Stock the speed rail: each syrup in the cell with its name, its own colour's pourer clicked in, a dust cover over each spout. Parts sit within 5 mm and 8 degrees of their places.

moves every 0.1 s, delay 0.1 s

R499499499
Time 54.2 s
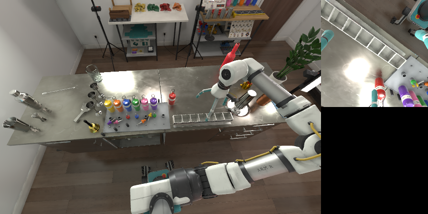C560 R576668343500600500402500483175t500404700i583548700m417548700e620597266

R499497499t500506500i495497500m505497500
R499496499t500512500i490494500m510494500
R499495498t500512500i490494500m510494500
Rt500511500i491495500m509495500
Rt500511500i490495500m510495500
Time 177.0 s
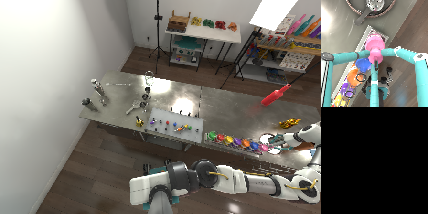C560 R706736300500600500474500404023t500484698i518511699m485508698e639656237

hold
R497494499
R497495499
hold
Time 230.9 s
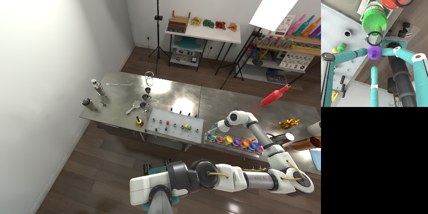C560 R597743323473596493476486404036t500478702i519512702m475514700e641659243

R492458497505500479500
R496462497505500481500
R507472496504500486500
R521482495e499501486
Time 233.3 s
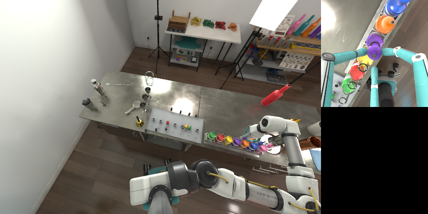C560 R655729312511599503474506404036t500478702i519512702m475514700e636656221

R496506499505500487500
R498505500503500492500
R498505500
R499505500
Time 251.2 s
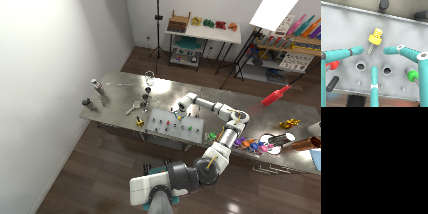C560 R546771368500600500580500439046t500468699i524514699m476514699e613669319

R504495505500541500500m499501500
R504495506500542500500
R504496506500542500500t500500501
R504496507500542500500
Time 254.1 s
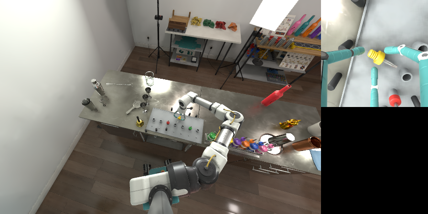C560 R548780378500600501455501411046t500471700i526515700m474515699e609675321

hold
hold
Ri498498501m502499501
Ri498499501
Ri498499501
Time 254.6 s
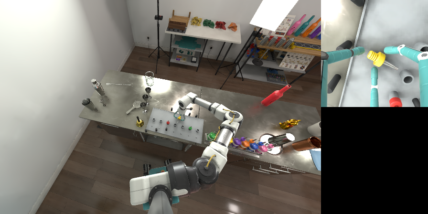C560 R547781378500600501455501411045t500471700i525514700m475514700e608675322

Ri498499501m502499501
Ri498499501m502499501
Ri498499501m502499501
Ri497498501m502499501
Ri497498500m503498501
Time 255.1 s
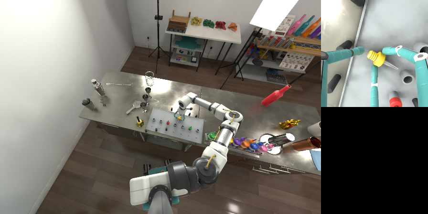C560 R547781378500600501455501411041t500471700i522513702m478513701e608675322

Ri496498500m503498500
Ri495497499m504498499
Rm505498499
Ri494497499m505498499
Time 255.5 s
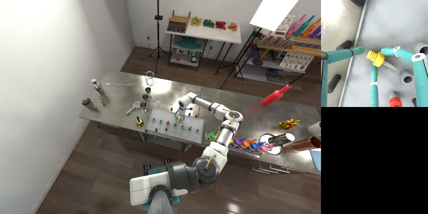C560 R548781378500600501455501411037t500471700i519510702m480511702e608675322

Ri495499499
Ri495500499
hold
hold
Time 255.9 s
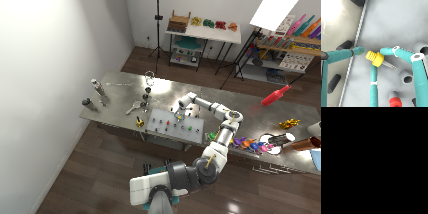C560 R548781378500600501455501411036t500471700i519509702m480510702e608675322

R500495499
R500489499
R502480497500499500500
R506470494500497500500
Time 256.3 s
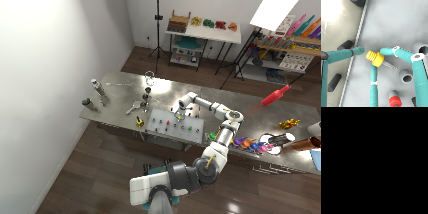C560 R548780378500600501455501411036t500471700i519510702m480510702e609674321

R515464487500492500500
R525463479500485500500
R534466473499480499500
R538468469499478499500
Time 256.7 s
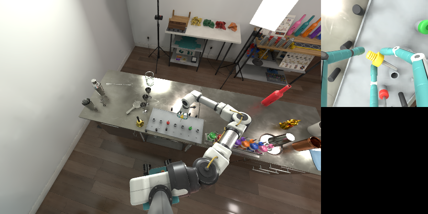C560 R554769373500600501465501406036t500471700i518510702m480510702e615669316

R540468468499477500500
R540469468499476500500
R541468468499476500500
R540468468499476500500
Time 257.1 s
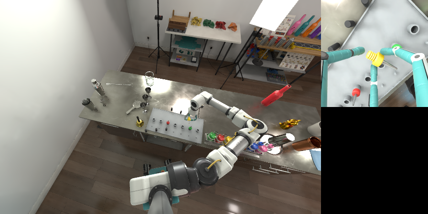C560 R567758363500600501492501400036t500471700i518510702m480510702e626664303

R540469468499476500500
R540469468500476499500
R540469468500476499500
R541468467499476499500
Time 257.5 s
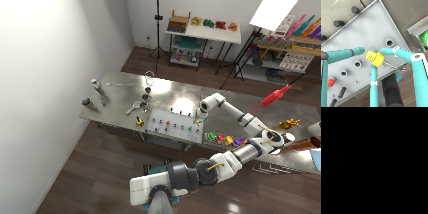C560 R581748353500600501520501402036t500471700i518510702m480510702e635659287

R540469468499477500500
R540469469499477500500
R536472471499479500500e510496451
R529476476499482500500e507498460
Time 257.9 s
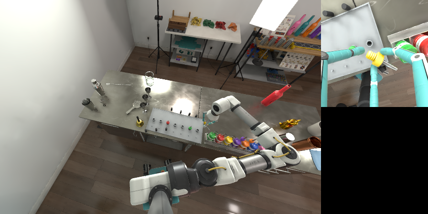C560 R595738343500600500545500411036t500471700i518510702m480510702e640656269

R519483483499488500500e504500472
R510491491e502501486
R503496496500497499500
hold
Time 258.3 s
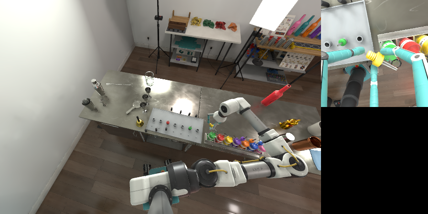C560 R601733338500600500557500418036t500471700i518510702m480510702e641655259

hold
hold
R500507499502500502500
R501515498505500504500
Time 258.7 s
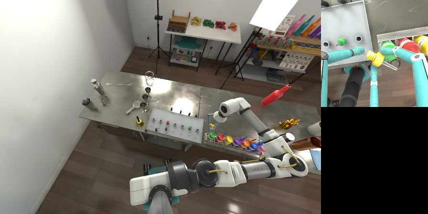C560 R601733338500600500558500418036t500471700i518510702m480510702e641655259

R502520496508500506500
R503520494512500508500
R504519490515500511500
R506518487518500513500
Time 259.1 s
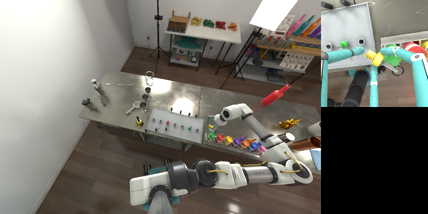C560 R602740338493599510558512419036t500471700i518510702m480510702e642655252

R508516485518501513500
R509513484518501512500e489508438
R508510487514501510500
R506507490511500507500
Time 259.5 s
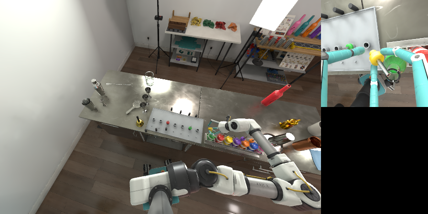C560 R604745335479593529554536423035t500471700i518510702m480510702e640655232

hold
R500500498
R496496503498500499500
R493491507495500497500
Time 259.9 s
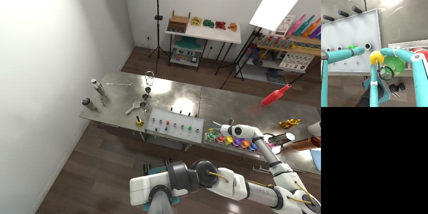C560 R605746334475590536552544426035t500471700i518510702m480510702e637657223

R492482510490500493500
R492474510486500491500
R492467509483500488500
R493464507482500487500
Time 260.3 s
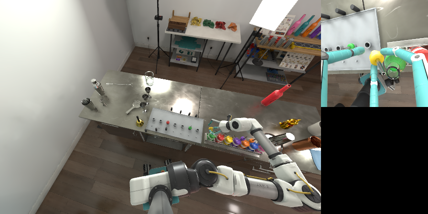C560 R603740336482595525555531422035t500471700i518510702m480510702e639654231

R495464506482500487500
R497466504483500488500
R503473500487500490500
R511481495492500493500
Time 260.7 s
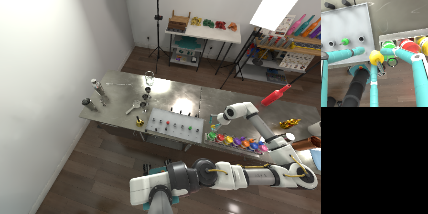C560 R603729336496600505558507419035t500471700i518510702m480510702e642653249

R526489487e500500488
R540495479498500499500e499499471
R552499474e498498460
R558501471e497498455
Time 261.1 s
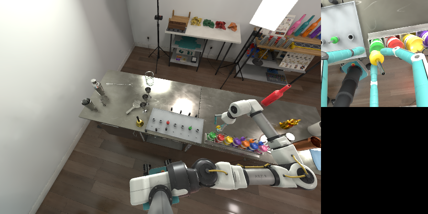C560 R613726332500600500558500418035t500471700i518510702m480510702e642653249

R559501471e495497459
R557500472500500499500e495499463
R549501475
R538499481
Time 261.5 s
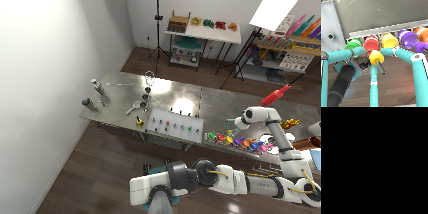C560 R633728323500600500558500418035t500471700i518510702m480510702e640653235

R522500488
R510499494
hold
hold
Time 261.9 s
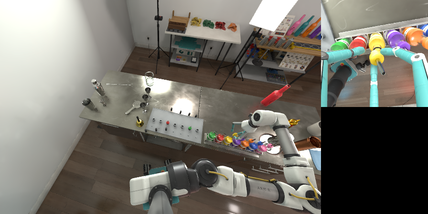C560 R641728319500600500558500418035t500471700i518510702m480510702e639653230

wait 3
R498499501
hold
R498499501
hold
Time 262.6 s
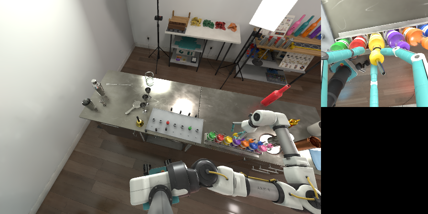C560 R641728319500600500558500418035t500471700i518510702m480510702e639653230

hold
R498501500497500498500
R498503500494500495500
R497506501490500492500
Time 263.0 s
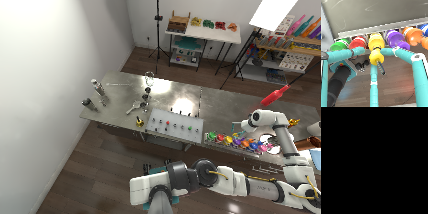C560 R641729319501600498558498418035t500471700i518510702m480510702e639653231

R496508501487500490500
R496508500488500491500
R497506500491500493500
R498505499495500496500
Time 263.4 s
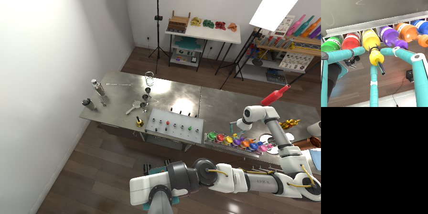C560 R641732318511598485556481420035t500471700i518510702m480510702e641651239

R499504499
R499504498499500499500
R499504499
R498506499
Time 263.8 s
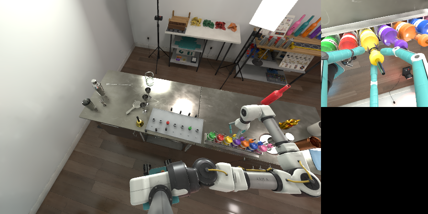C560 R641733318514597482556477420035t500471700i518510702m480510702e641651243

R498507499
R499510499
R499511499
R499508499
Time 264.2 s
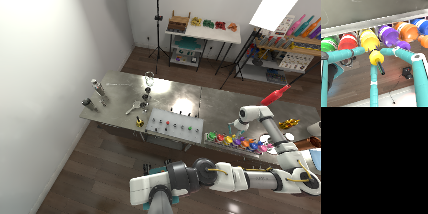C560 R641737318514597482556477420035t500471700i518510702m480510702e641651243

hold
hold
R498499499
hold
hold
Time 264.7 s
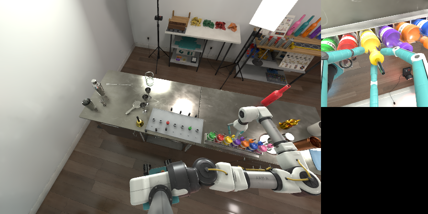C560 R641738318514597482556477420035t500471700i518510702m481510702e641651244

hold
R499499499
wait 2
Ri498500500m502500500
R499499498i501500500m501500500
R500499497503500502500t500499500m499501500
R501498496506500504500t500498500i501501500m498501500
R502497494510500507500t500497500i502502500e497504470
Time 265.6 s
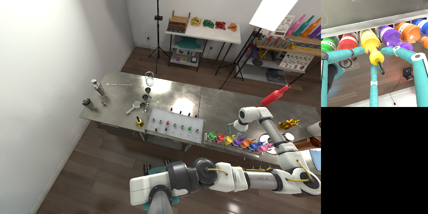C560 R641738317513598483556479420037t500470700i520510702m480510702e641651243

R503497492513500509500t500496500i503502500m497502500
R503498493513500510500t500496500i507504499m493505499
R502499494511500508500t500499500i506504498m495504498
R501498497t500501500i503503498
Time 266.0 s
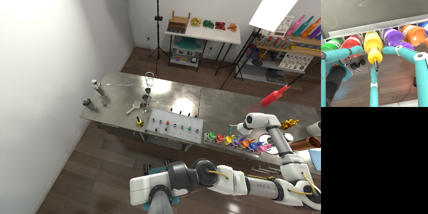C560 R642740317503600496558495418048t500465700i524513701m475514701e639653232

Rt500503500i500501499m500500499
R499498500501500501500t500504500
R498499500m501500500
hold
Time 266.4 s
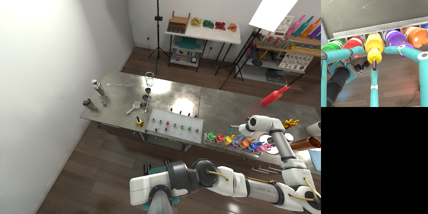C560 R642739317500600501558500418048t500469700i526515700m474515700e638654228

hold
R499496499t500506500i495497500m505497500
hold
Rt500506500i495497500m505497500
Rt500506500i495497500m505497500
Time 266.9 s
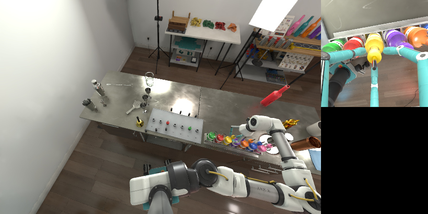C560 R642739317500600501558501418038t500475700i522513700m478513700e638654227

R498499500t500506500i495497500m505497500
Rt500506500i495497500m505497500
Rt500501500i495497500m505497500
Rt500503499i498498499m502499499
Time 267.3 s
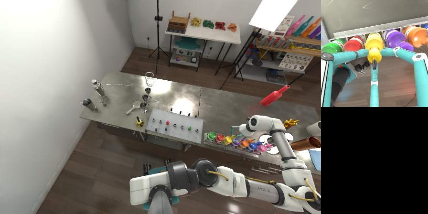C560 R642739317500600501558501418027t500481700i517510700m483510700e638654227

Rt500510497i488493496m511494496
Rt500518493i479488491m520489491
Rt500523491i472484487m526485488
hold
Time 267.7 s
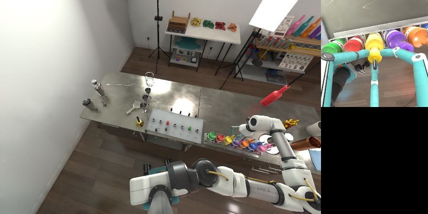C560 R642739317500600501558501418023t500483699i516510700m485509699e638654227

R499502499t500520493i473483488
R499508499499500500500i474483488
R499512499
R499513499
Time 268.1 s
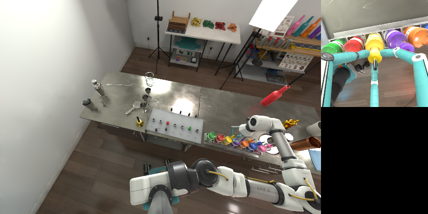C560 R642739317500600500558500418022t500483699i516510699m485509699e639654228

R499511499
R500506499
R500500499
R500492499
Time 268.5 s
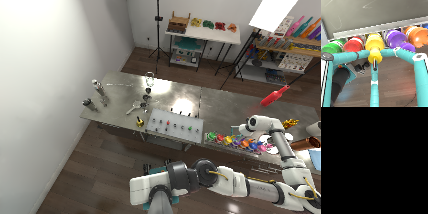C560 R643740317500600500557500418022t500483698i516510699m486509698e640653229

R499489499
R499490499
hold
hold
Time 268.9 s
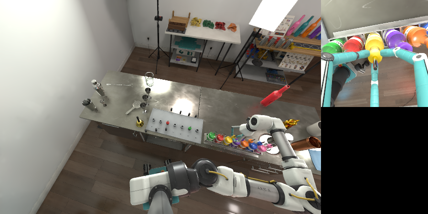C560 R642738316500600500558500418023t500483698i516510699m485509699e638653228

hold
R497494500
hold
hold
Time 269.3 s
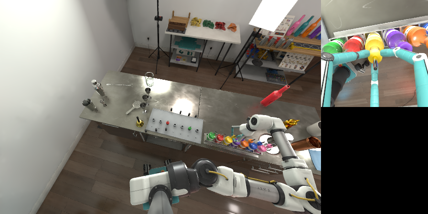C560 R642737316500600500557500418023t500483698i516510699m485509699e638653227

hold
R499497499
hold
R499500499e500508501
R498504499
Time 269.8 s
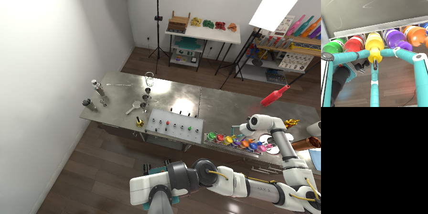C560 R642737316500600500558500418023t500483698i516510699m485509699e638652227

R498507499
hold
R498501500
hold
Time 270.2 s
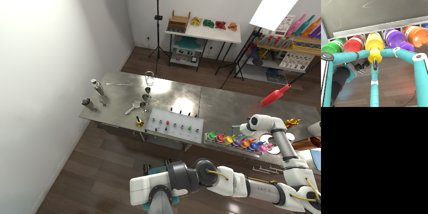C560 R642737316500600500558500418023t500483698i516510699m485509699e638652227

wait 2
Rt500510497i486492495m513492495
R499499499t500500501i500500501m500500501
R499497499t500499500i501500500m499500500
R499495499t500499500i501501500m499501500
R499489500t500499499i502501499m499501499
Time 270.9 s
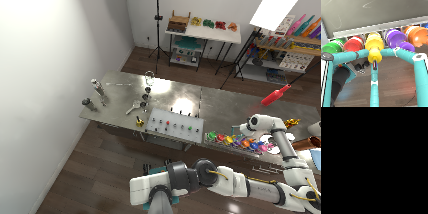C560 R642737316500600500558500418026t500481699i517511700m484510699e639652228

R499480500t500498499m498501499
R498466500t500491500i507504500m493504500
R496456500m493504501e500498500
R489457503m494503501e501499503
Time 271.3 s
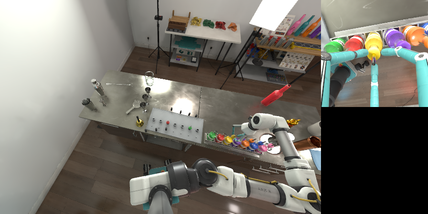C560 R642731316500600500558500418033t500477698i520512699m481511698e638651227

R481467506e502500508
R468484512499499500500i501500500e504500516
R456500517499498500500e505501523
R445511521e506502530
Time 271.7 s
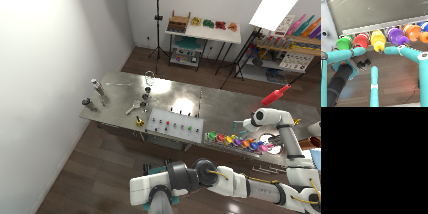C560 R637720318500600500558500418045t500471699i525515699m475514699e639650229

R439518523500498500500e506503534
R436521523500498500500e506505538
R435522523500497500500
R435522523
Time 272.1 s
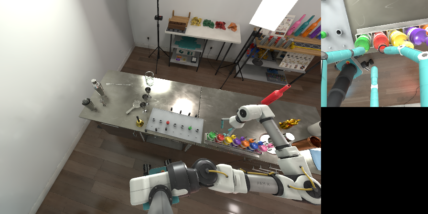C560 R618725325500600499560499420045t500471699i525515699m475514699e641652240

R435522523500497501500
R436522523501497501500
R436521523
R435521523501498500500
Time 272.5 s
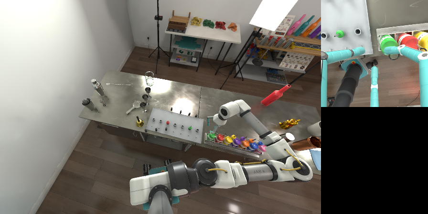C560 R597733333500600499562499422045t500471699i525515699m475514699e641654258

R435522522500497500500
R435522523
R436522522500497501500e479512562
R436521522
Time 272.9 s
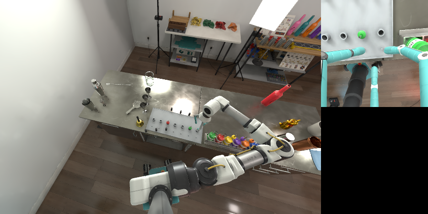C560 R576741341501600499565499424045t500471699i525515699m475514699e637658280

R436521522501497500500
R435521522
R435522522501497500500
R435521522
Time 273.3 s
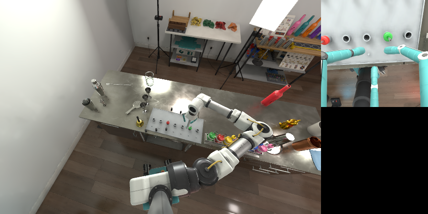C560 R555749349500600499567499426045t500471699i525515699m475514699e627663302

R436521522501497501500e457515548
R437521521e452514546
R439520521501497500500
R447518518
